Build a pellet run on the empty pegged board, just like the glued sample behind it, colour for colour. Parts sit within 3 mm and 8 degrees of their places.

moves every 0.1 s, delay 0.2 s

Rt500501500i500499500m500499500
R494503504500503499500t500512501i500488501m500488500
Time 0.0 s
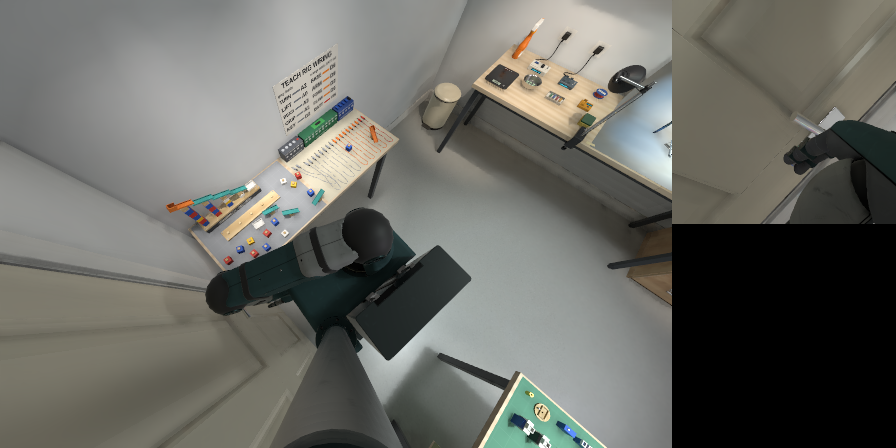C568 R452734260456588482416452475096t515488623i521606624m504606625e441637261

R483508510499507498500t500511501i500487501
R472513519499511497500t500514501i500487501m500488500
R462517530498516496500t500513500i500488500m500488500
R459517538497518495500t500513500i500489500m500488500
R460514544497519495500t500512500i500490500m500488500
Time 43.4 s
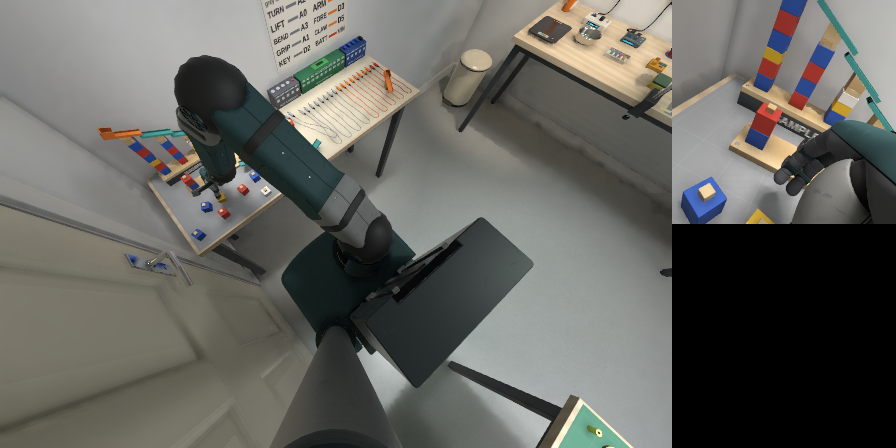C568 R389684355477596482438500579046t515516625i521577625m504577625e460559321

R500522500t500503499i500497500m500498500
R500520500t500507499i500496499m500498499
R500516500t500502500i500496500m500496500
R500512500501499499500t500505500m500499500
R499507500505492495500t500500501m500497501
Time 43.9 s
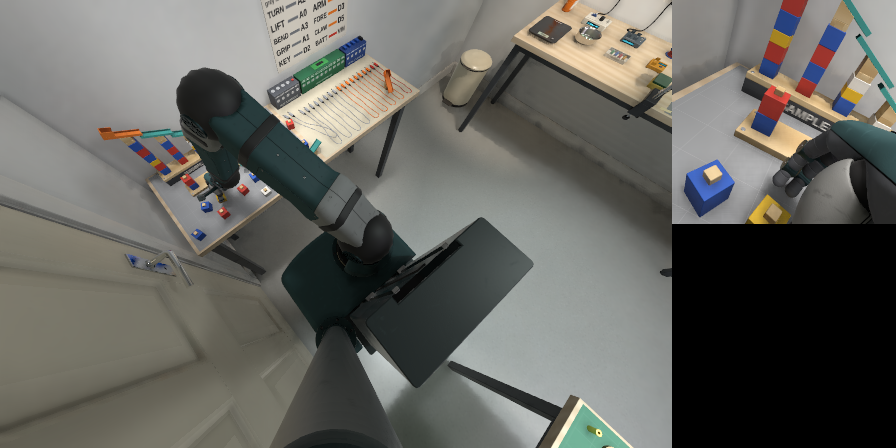C568 R389694355477596482438500579036t515522624i521573625m504574625e456566324

R498502499509484491500t500505499i500497499m500499500
R498501498510482490500t500499500i500500501m500498500
R498500498510483491500t500504499i500497499
R499501498509485493500t500507498i500494499m500498499
R499501499507488495500t500510498i500493498m500497499
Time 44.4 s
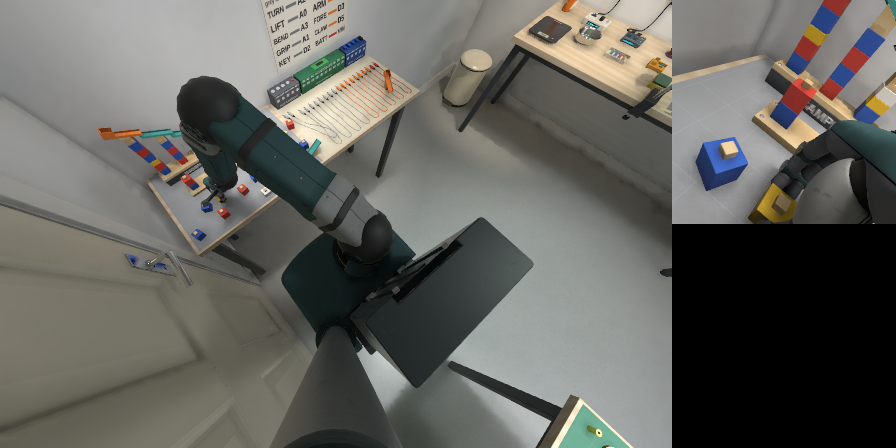C568 R389696355492599491422500563031t516525624i521570625m504571625e454568323

Rt501515497i500490498m500495499
Rt502516496i499489497
R500500499500500500500t502516496i499488497m500495499
Rt502517496i499487497
Rt502517495
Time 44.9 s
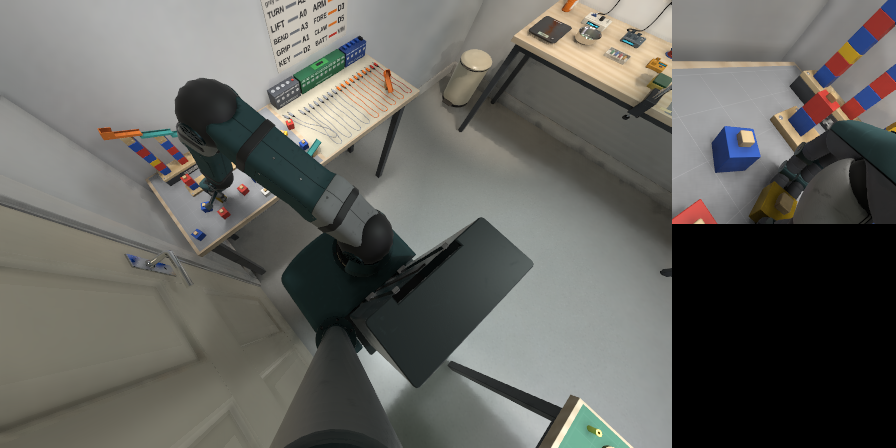C568 R388697355499600498414500551025t515528624i521568625m504569625e454568323

hold
R501499501
R501491501
R500482504
R498474514500503500500
R497471527499506501500
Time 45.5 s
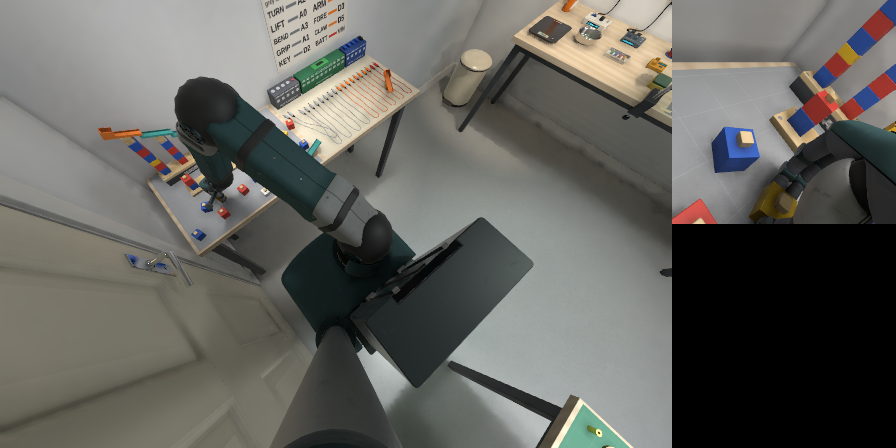C568 R389694355499600499414500551025t515529624i521568625m504569625e456565322

R496473540498509501500
R497477551497512501500
R500483557497513501500
R502490557498512502500
R503497546499509501500
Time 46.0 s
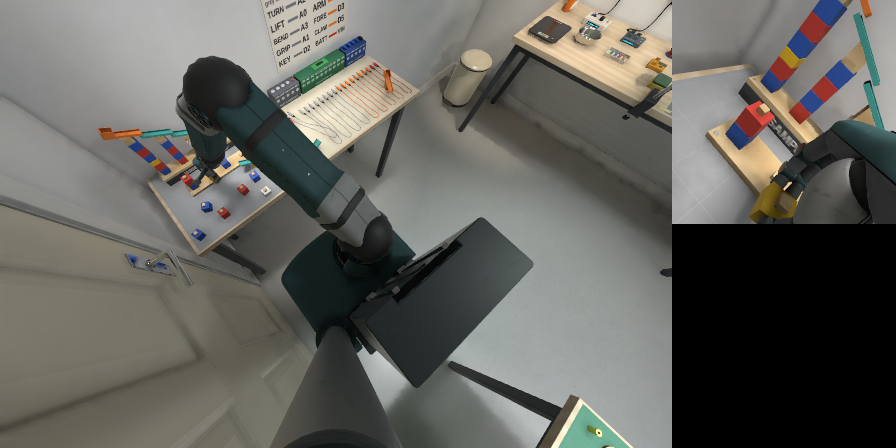C568 R387680374497600495423501564025t515529624i521568625m504569625e461563328

R504502533500505501500
R503503518501502501500
R502501507
R501500502500500500500
hold
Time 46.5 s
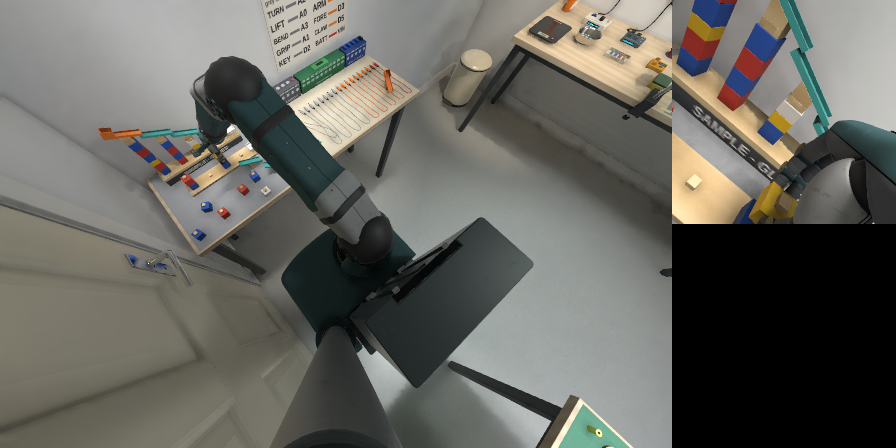C568 R388680392495600494431501573025t515529624i521568625m504569625e462568334

hold
R500505500500501501500
R499509500499502502500
R499510501t503516495m500495498
R500509501500501501500
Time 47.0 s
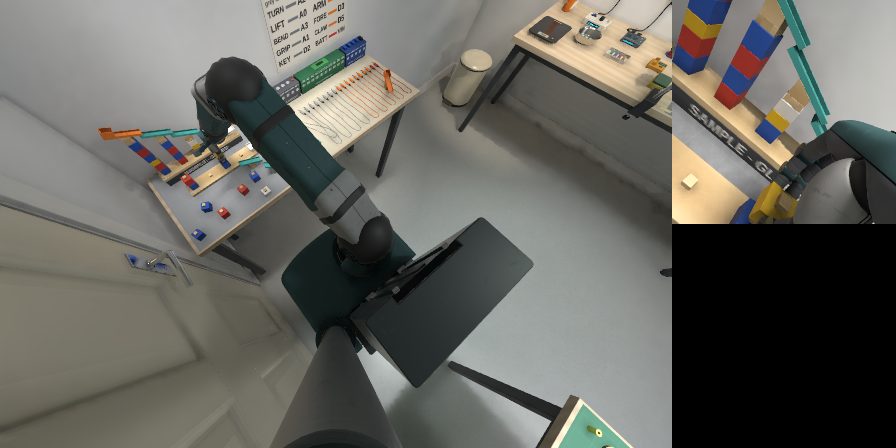C568 R388681393494600494432500574025t515529624i521568625m504569625e462569335

R501507500
R500507499
R500506500
R500506500
hold
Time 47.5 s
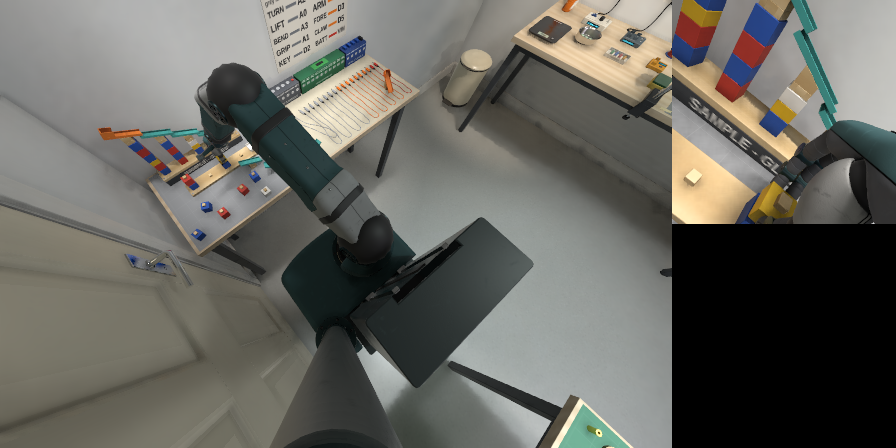C568 R388686393493600494433500575025t516528624i521568625m504568624e461572336

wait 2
Rt501509498i500494499m500498500
Rt500501500i500500501m500500501
Rt500498500i500502500m500502500
Rt500497500i500503500m500503500
Ri500502499m500502499
hold
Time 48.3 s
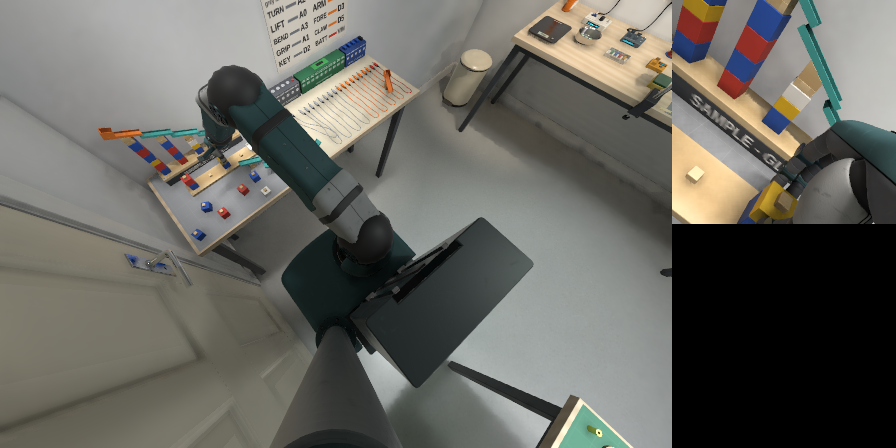C568 R388687393493600494433500574029t516526624i521570626m504570625e461572336

Rt500498500m500499500
Rt500497500m500500501
R500495500t500492500i500506500m500506501
R500487500
R504484506500501500500
R510489516500503500500
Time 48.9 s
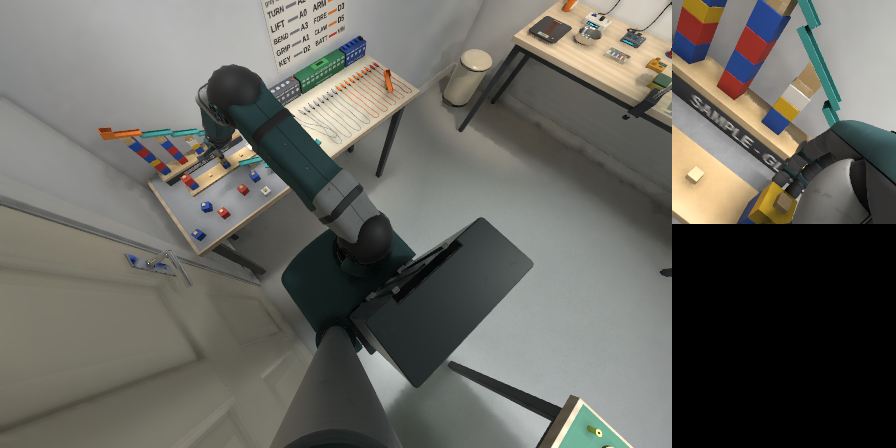C568 R388684393492600494433500574041t516519624i521576625m504575625e461571336

R517495528500505500500
R526499539500507499500
R532500545500508499500
R535500547501508499500
R538501546501508499500
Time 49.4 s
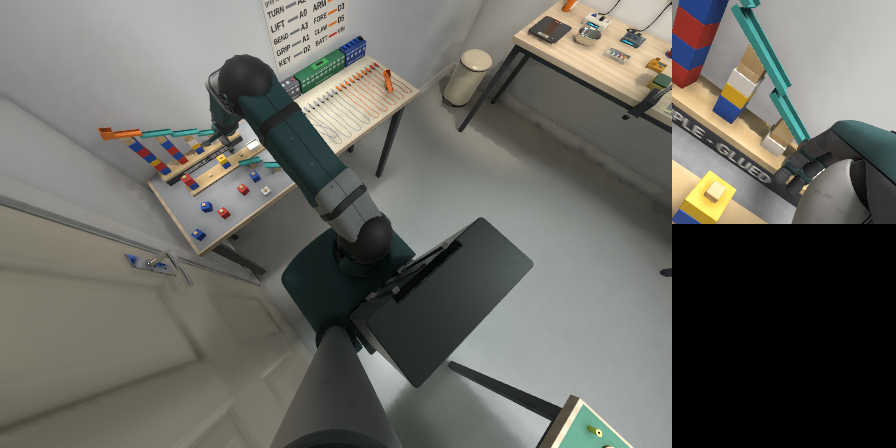C568 R398681409493600495441500581045t516517624i521577625m504577625e467571342

R541501545501508499500
R543502543501508499500
R544503542501509499500
R539505536501508500500
R531507527500506500500
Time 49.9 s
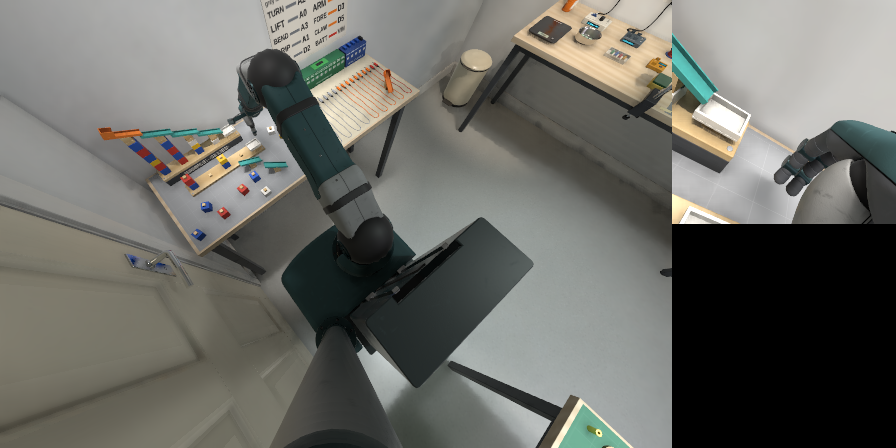C568 R420682433494600497455500589045t516517624i521577625m504577625e477575352

R520505516500503500500
R510502507
hold
R501500500500500500500
hold
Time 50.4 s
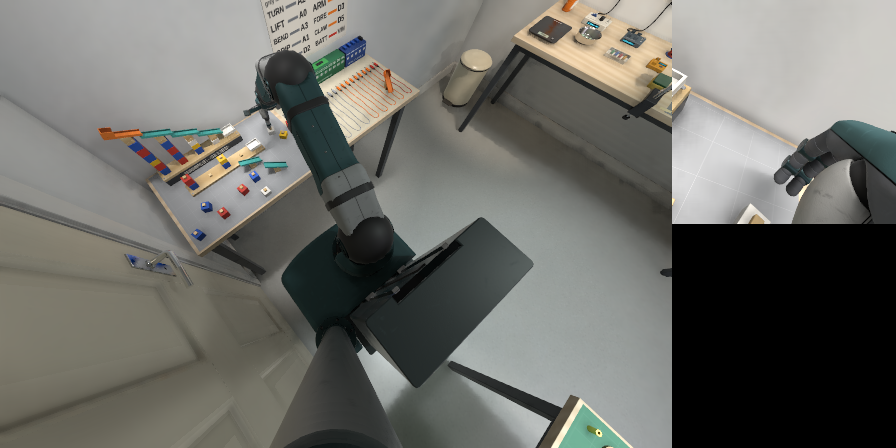C568 R429684440494600497460500592045t516517624i521577625m504577625e480578356

R501506500t500502500i500499500
R501515501500501501500t500508500i500495500m501497500
R501521501t500503500i500499500m501499500
R501522501500501501500t500509499i500494499m500496499
R501519500t499499500i500499500m499500500
R501515500t500505500i500496500m500498500
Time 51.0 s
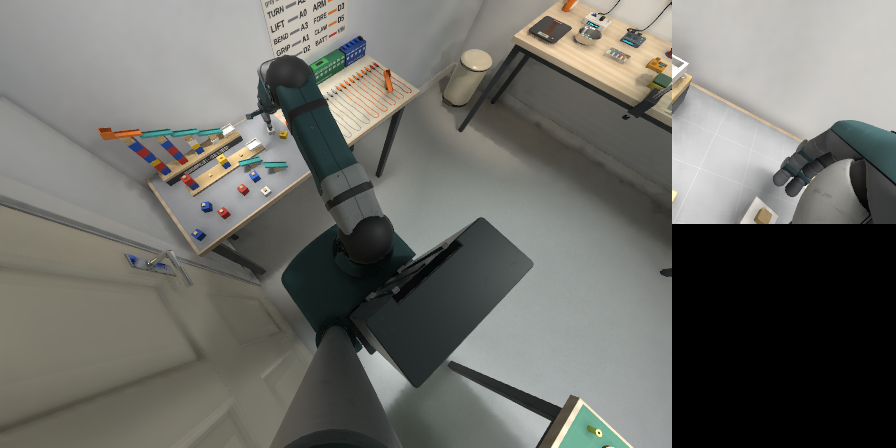C568 R429691441493600497461500592038t516522624i521575625m504575625e480583357

R500509500t500498501m500497501
Rt500504500i500497500m500498500
R500501500t500498500i500499500m500497500
Rt500505499i500497499
Rt500503500i500497500m500496500
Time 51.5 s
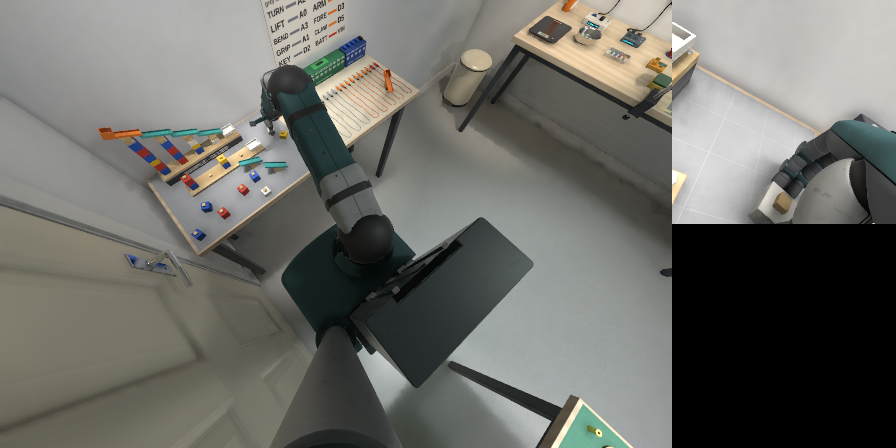C568 R429697441493600497462500592031t515525624i521570625m504572625e479587359

Rm500495500
Rt500497501i500502501
Rt500504499i500498499m500499499
Rt501512497i500494498m500498499
Rt502521494i499489497m500497498
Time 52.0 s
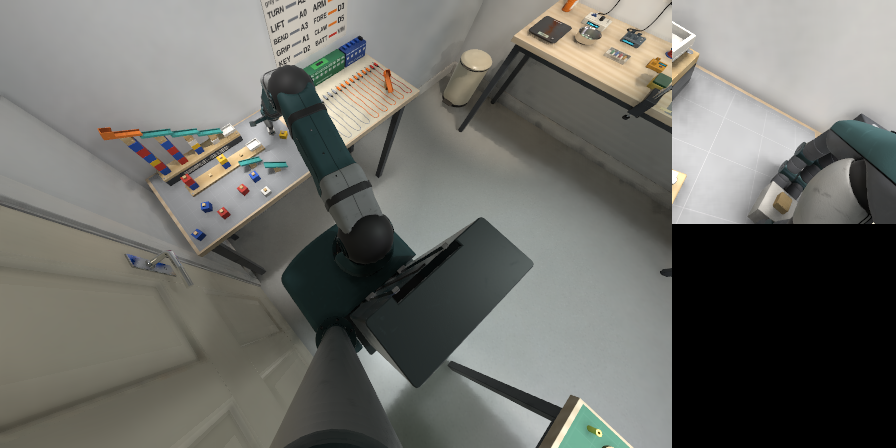C568 R429697441493600497462500592029t515525625i521569625m504568625e479587359

Rt501518495m500496499
Rt501517495i499489497m501494498
Ri500488497
hold
hold
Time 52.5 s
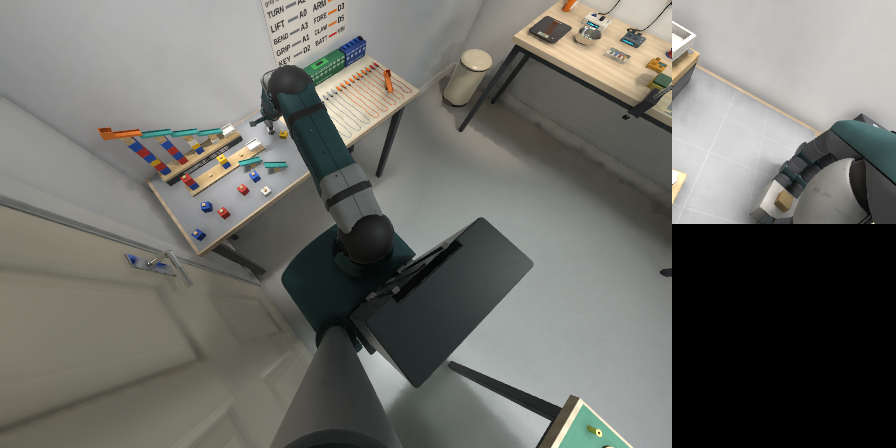C568 R429697441493600497462500592025t515529624i520569625m504568625e479587359

R499490499
R497481497
R488475490500497500500
R478474481500495500500
R468475472500493499500
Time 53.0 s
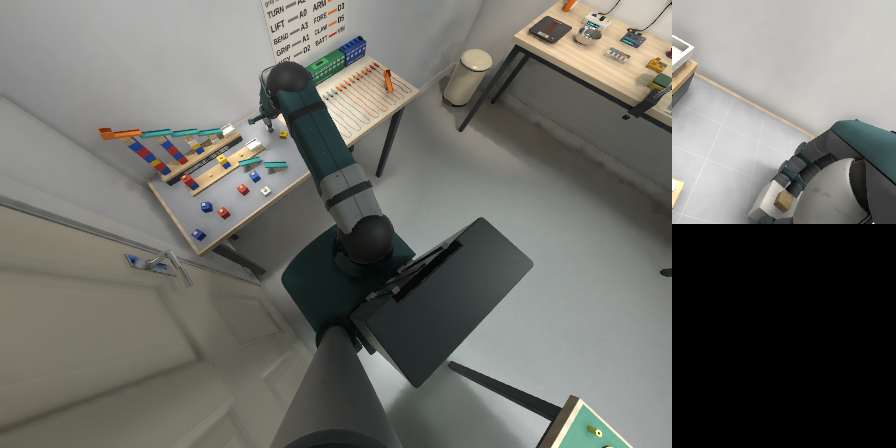C568 R428692440492600497461499592025t515528624i521568625m505568625e479581356

R463477466500491499500
R460479461500490499500
R460482458500490499500
R461485456500490500500
R463488455500490500500
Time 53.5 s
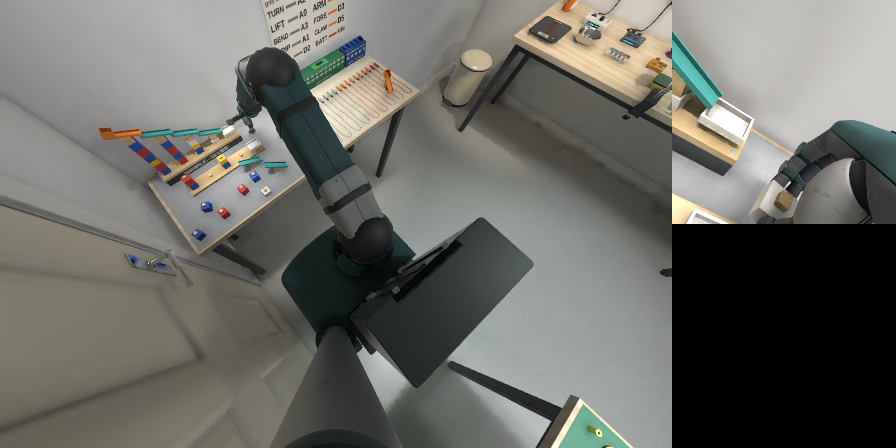C568 R410679423494600497447499585025t515528624i521568625m505568625e472570346

R465491453500490499500
R467495453500490499500
R472499461500492500500
R481502471500495500500
R489502484499497500500
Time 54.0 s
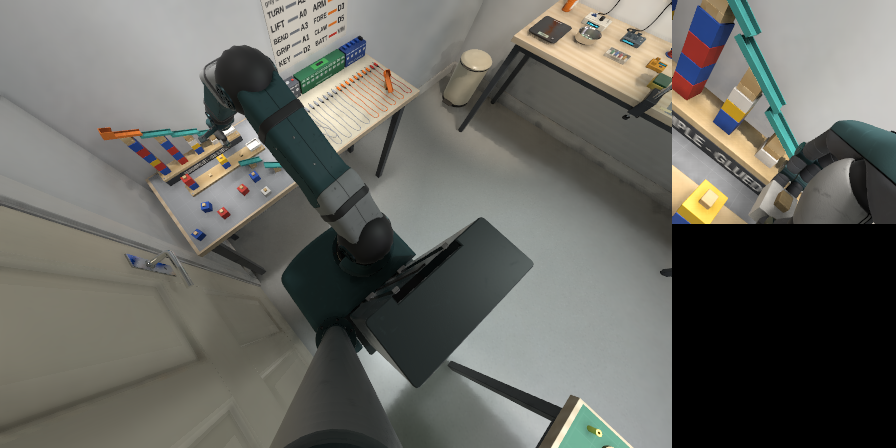C568 R392674398496600497432499573025t515528624i521568625m505568625e465565335

hold
hold
hold
R500505499500502502500
R500510499499503503500
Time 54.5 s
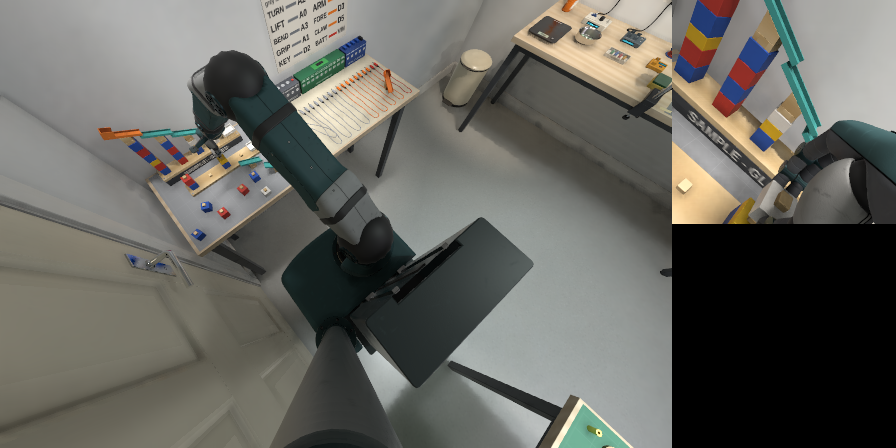C568 R388675393496600496429500571025t515528624i521568625m505568625e464565333

R500511500
R500510500500501501500t502517495m499494498
R500508500
R500507500
R500506500
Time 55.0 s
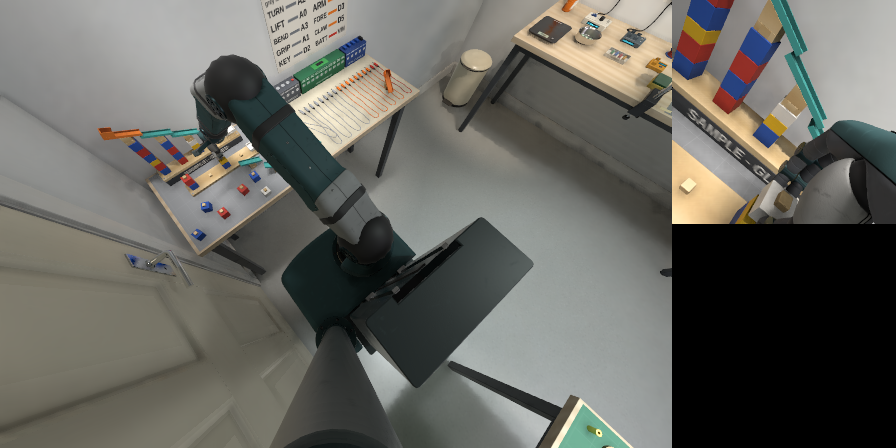C568 R388679393493600496432498573025t515528624i521568625m504568625e462568334

R500506500
hold
hold
R500502500t502513496i500492498m501496499
Rt501504499i500497500m500499500
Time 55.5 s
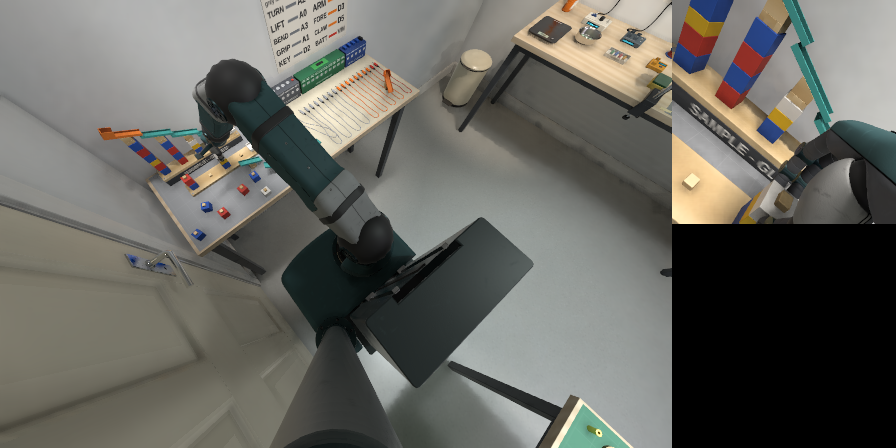C568 R387682393493600496432498573026t516528624i521568625m504568625e462569335

Rt500499500i500501500m500501500
Rt500497500i500503500m499503500
hold
Rm500502500
R500498500t500493500i500506500m500505500
R500490500t500492500i500505500m501506500
R500482499
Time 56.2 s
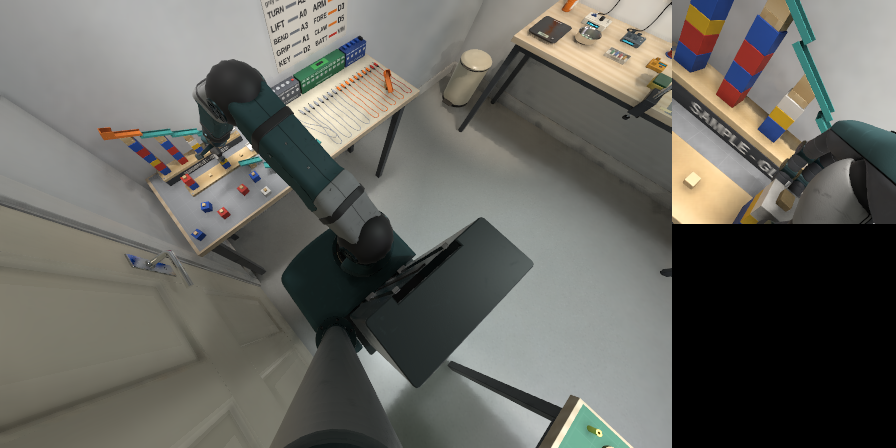C568 R387682393493600496432498573033t515524624i521572625m503572625e462569335

R500476494t500496500i500502500
R500475486499499500500
R500481469499498501500
R500489452498497502500
R502496443497496502500
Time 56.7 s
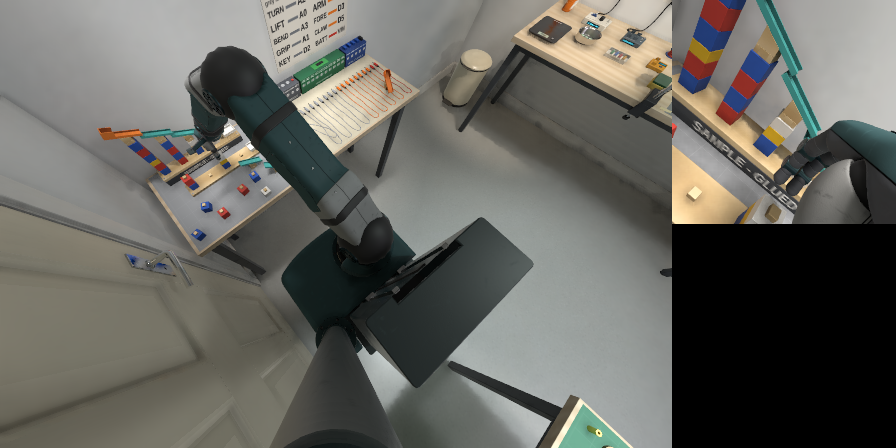C568 R387672388492600495431498572045t515517624i521577625m504577625e464562331

R504501441497497502500
R507505441496497502500
R509509441496497502500
R511516443496497502500
R512522449496497502500
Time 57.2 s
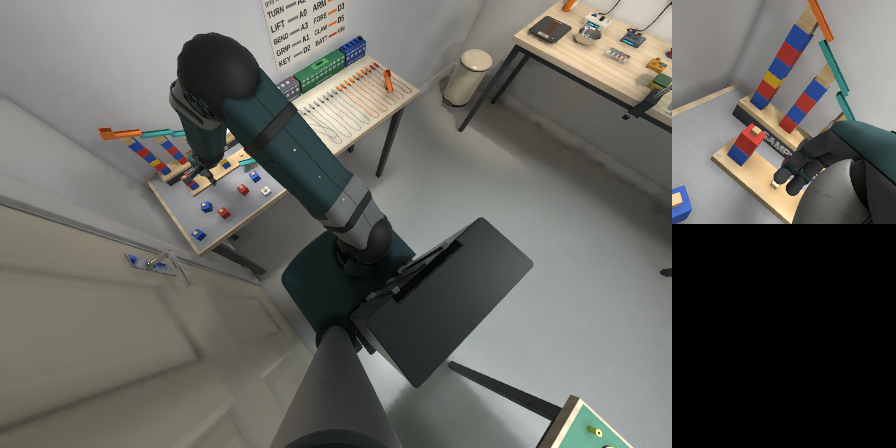C568 R391672354488599489426499567045t515517624i521577625m504577625e466551317

R509525464498497501500
R505525480
R501516491
R500505497499500500500
R500500499
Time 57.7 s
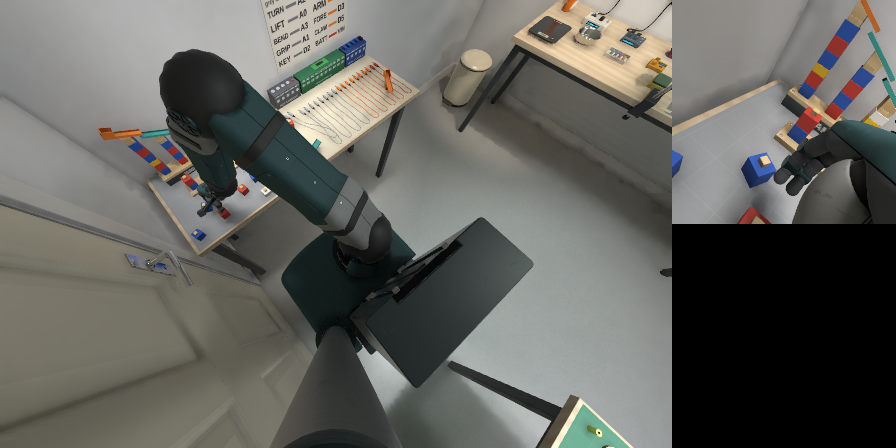C568 R395683338487598485424499565045t515517624i521577625m504577625e462554313

hold
R500502500500499499500t500502500i500497500m500497500
R500509499503495498500t500505500i500498500m500499500
R500517499505491496500t500502500i500498500m500497500
R499521500505492496500t500506500i500497500m500499500
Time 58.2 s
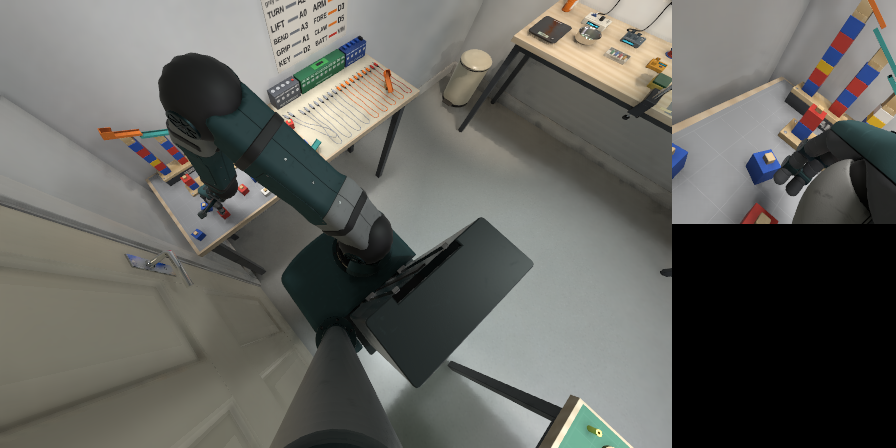C568 R395685338489598486422500562042t515519624i521575625m504575625e460555314

R499521500504494498500t500502501m500496501
R500518499502497499500t500499500i500499500m500499500
R500513499t500504500i500497500m500498500
R500507500t500501500i500498501m500498500
Rt500507499i500497500m500497500
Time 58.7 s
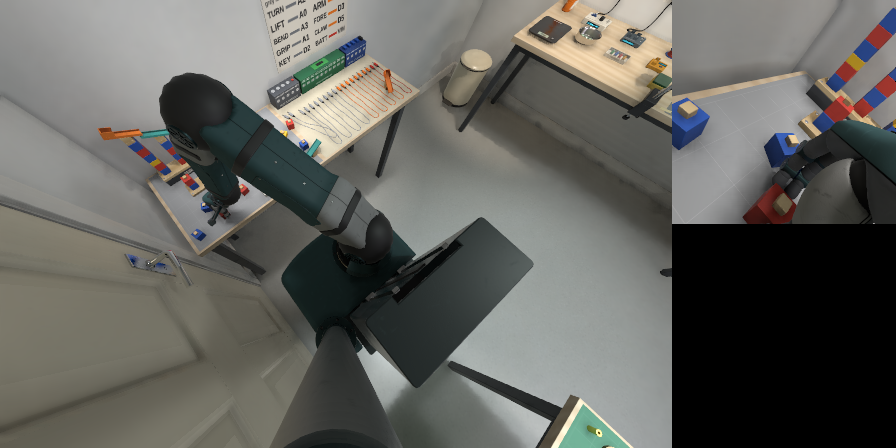C568 R395695338494599491416500555036t515522624i521573625m504573625e456561316

Rt500499500i500501500m500500501
Rt500503500i500495500m500495500
Rt500502501m500495500
hold
Rt500503499i500499499m500499499
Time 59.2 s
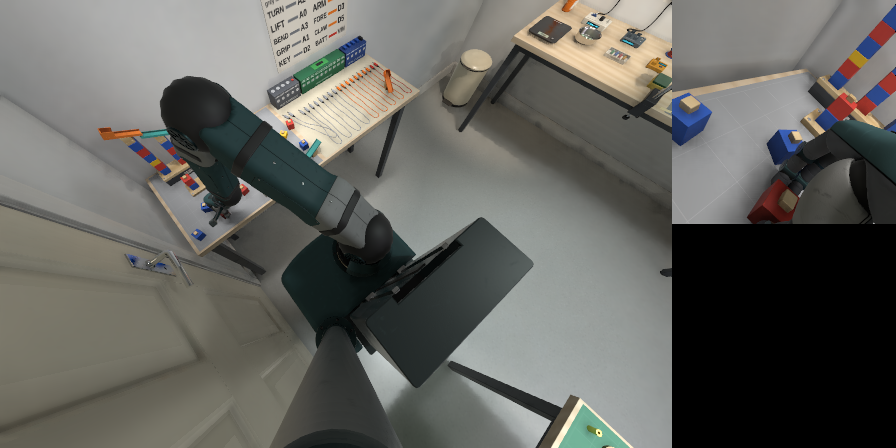C568 R395696338494599491416500555029t515525624i521569625m504569626e455562316

Rt501511497i499495498m500498499
Rt501518495i499490497m500496498
Rt501518495i499489497m500495498
Rt501518495i500487497m500493498
hold
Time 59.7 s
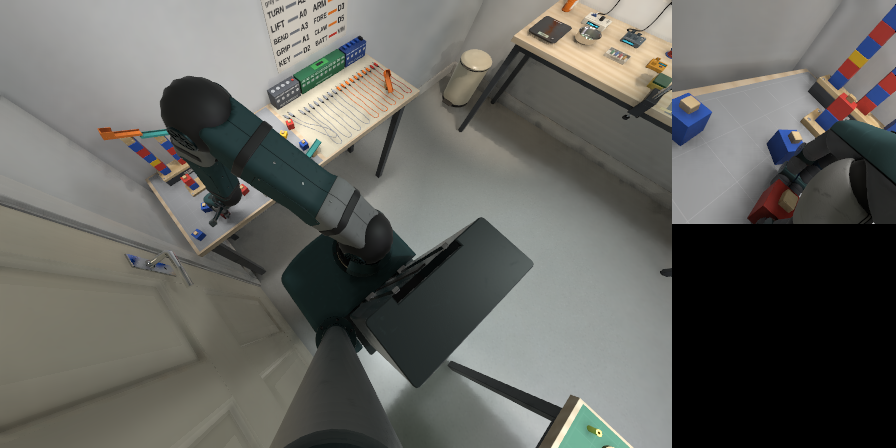C568 R395696338494599491416500555025t515527624i521568625m504567625e455562316

hold
R500492501
R498483503
R493479511500501500500
R486479521500503500500
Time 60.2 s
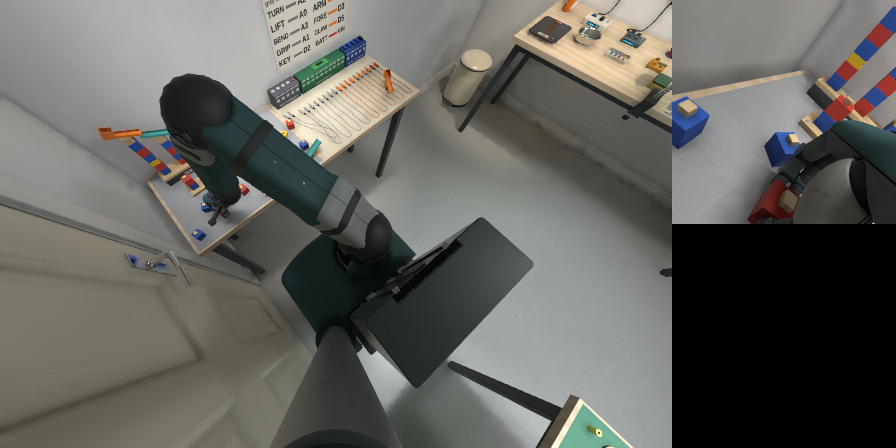C568 R395692338494599491416500555025t515527624i521567625m504567625e456560315

R479483533500504500500
R475488543500505500500
R474493547500506500500
R476497549500507501500
R479500550500506501500
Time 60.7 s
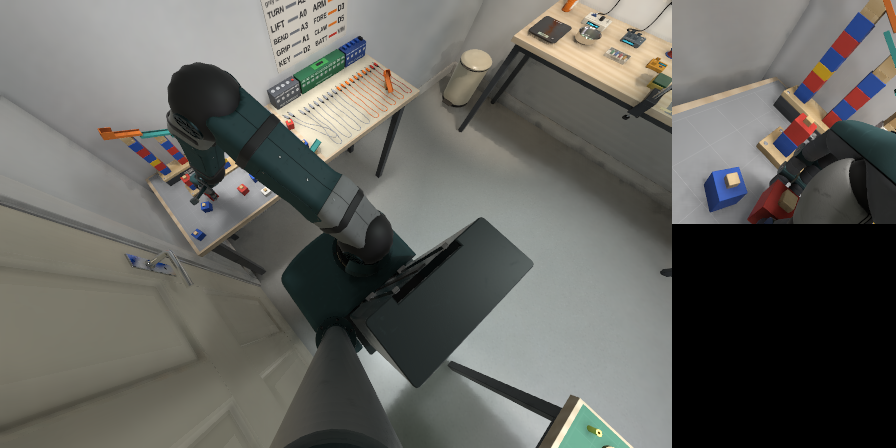C568 R383684356493599491421500561025t515527624i521567625m504567625e457562321

R481503549500505501500
R486505540501504501500
R491505528501503501500
R496503515
hold
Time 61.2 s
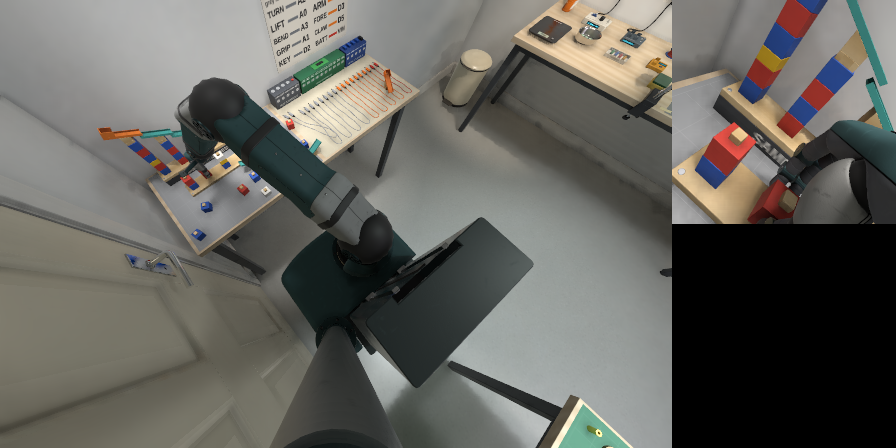C568 R374686378492599492427500568025t515527624i521567625m504567625e455574330

hold
hold
R501505501499501500500t502519494
R501510501499502501500
R501511501
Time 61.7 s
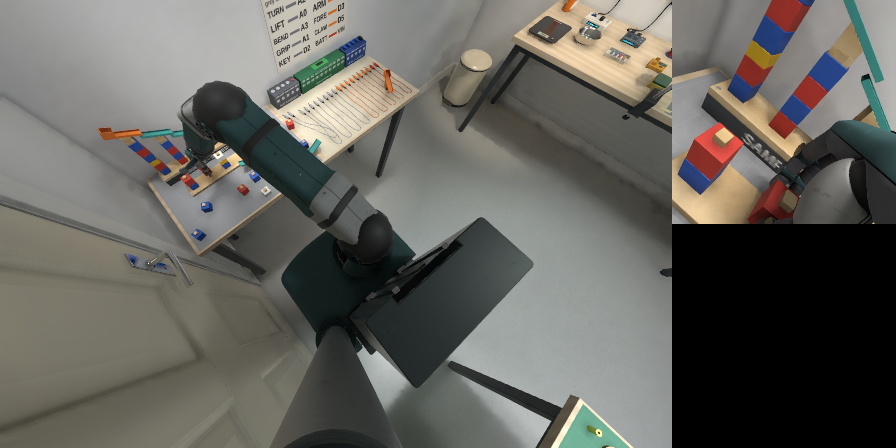C568 R373687380491599492428500569025t515527624i521567625m504567625e454575331

R501509501
R500507501
R500506500
R500506500
R500506500
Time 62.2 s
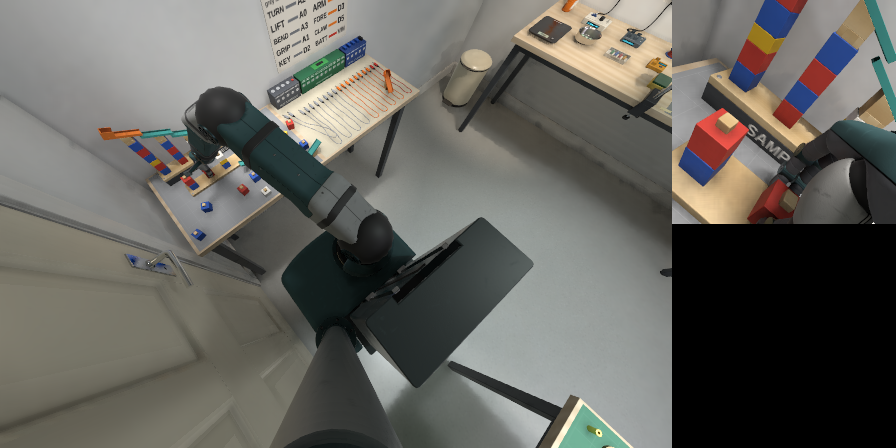C568 R374692380490599491428499570025t515528624i522567625m504567625e453578332

R500504500
R501502500
hold
hold
R500500500500500500500
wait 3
Rt501511497i499492498m500496499
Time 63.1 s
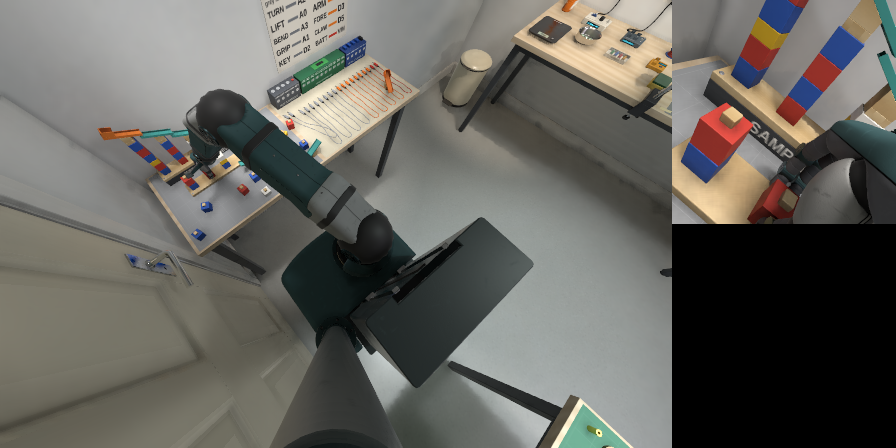C568 R373693380490599492428499570026t515527624i521568625m504567625e453579332

R500501500t500502500i500499500m500499500
R501502500t500498500i500502500m500502500
R501502500t500497500i500504500m500504500
Rt500497500m500504500
Ri500502500
Rt500498500
hold
R500497500t500493500i500506500m500506500
R500489500
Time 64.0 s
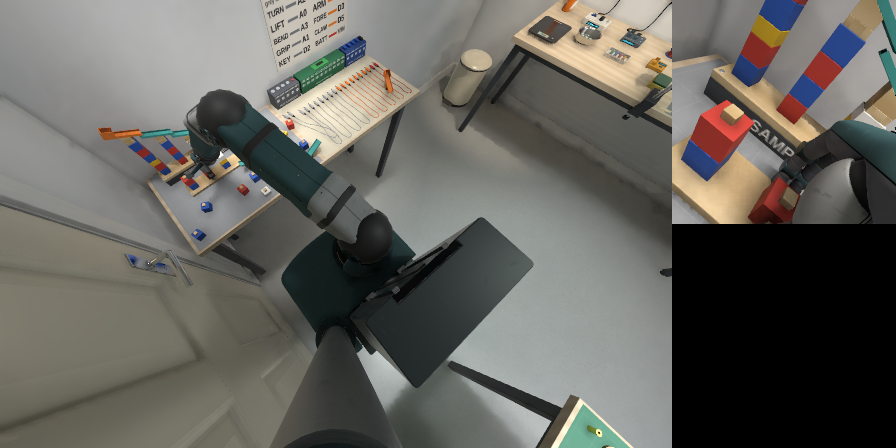C568 R374694380490599492428499570034t515523624i521571625m504572626e453580332

R500481500
R502477500
R508476497
R521475493500500499500
R534478488
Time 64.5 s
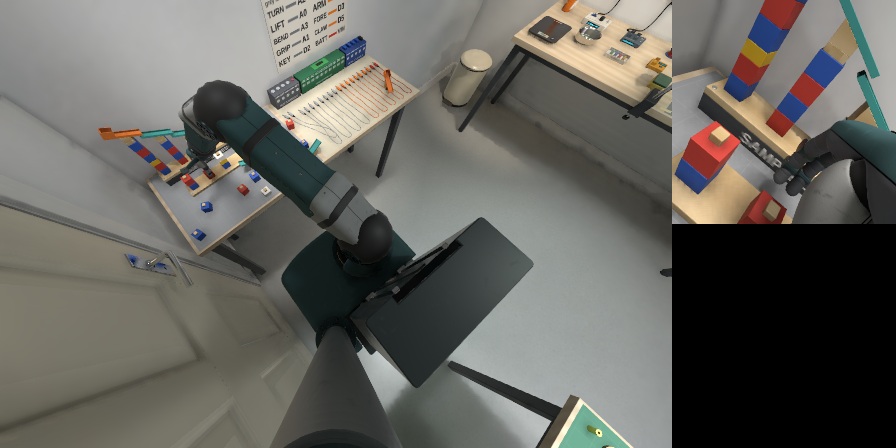C568 R375684380490599492429499570046t515517624i521577625m504577626e456572330

R545486484501500498500
R551494481501499498500
R553499481502499497500
R554501481502499497500
R554503481502498496500
